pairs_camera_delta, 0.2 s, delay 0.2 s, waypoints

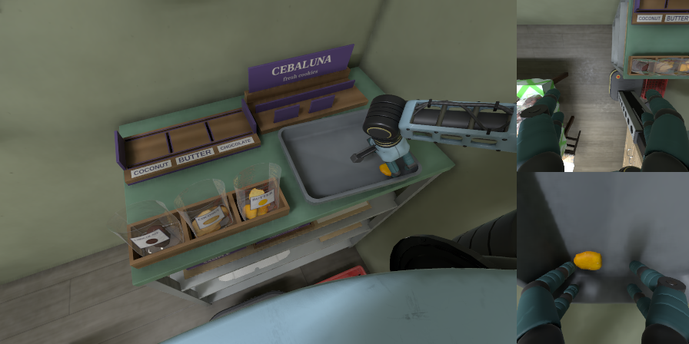R 359 -39 649, 50 31 81, -32 -80 51, 71, tips 18 -44 131, 19 44 131, -19 44 131, -19 -44 131. L -395 36 208, 0 54 84, 94 -29 18, 112, tips 19 66 131, 19 -66 131, -19 -66 131, -19 66 131. Base. Head -20 57. Camera 1416, 0 -54 -84

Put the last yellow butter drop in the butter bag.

R: position x=+0 y=+0 z=+0 rotation rx=-0.3 ry=-0.5 rz=-0.4 grip=-29 thumb thumb_x=+0 thumb_y=+17 thumb_z=+0 index index_x=+0 index_y=-15 index_z=+0 middle middle_x=+0 middle_y=-17 middle_z=+0 ring ring_x=+0 ring_y=+17 ring_z=+0 | L: position x=+0 y=+0 z=+0 rotation rx=+0.1 ry=+0.0 rz=+0.0 | base forward=+1 left=+0 turn_left=+0.1
